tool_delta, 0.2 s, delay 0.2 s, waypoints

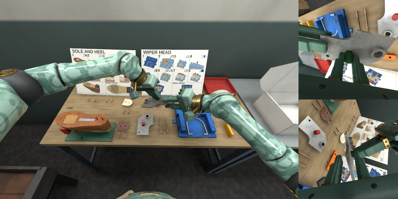R 77 400 332, -75 49 44, -43 -87 24, 26. L 33 406 377, 55 84 4, -76 47 45, 17. Base. Head 0 49. Camera 1420, 0 75 66, 100 0 0

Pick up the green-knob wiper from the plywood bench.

R500500505500500500501 L500499499500500500483 B500500500
